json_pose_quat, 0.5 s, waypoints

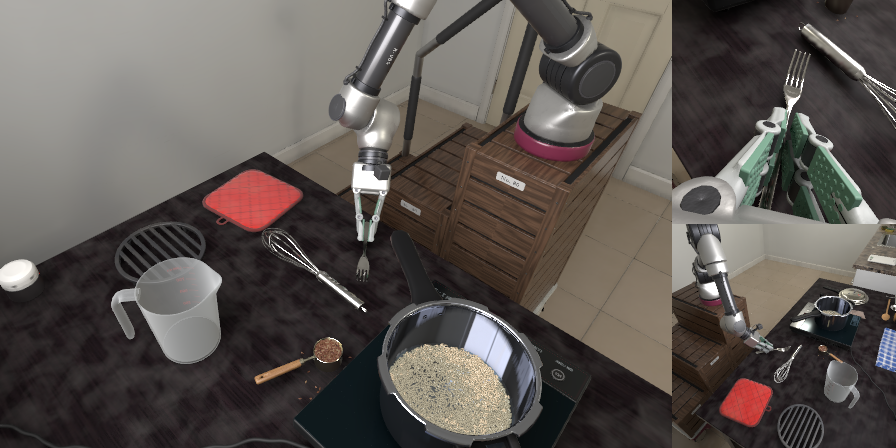R 106 -602 31, 39 -52 -76, -80 -60 0, 8. Camera 549 -1190 704, -50 56 -66, 73 69 2
{"arm": {"position": [0.106, -0.602, 0.031], "rotation": [0.156, 0.840, -0.416, 0.312], "gripper": 0.008}}

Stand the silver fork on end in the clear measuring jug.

{"arm": {"position": [0.104, -0.617, 0.106], "rotation": [0.207, 0.867, -0.358, 0.279], "gripper": 0.000}}
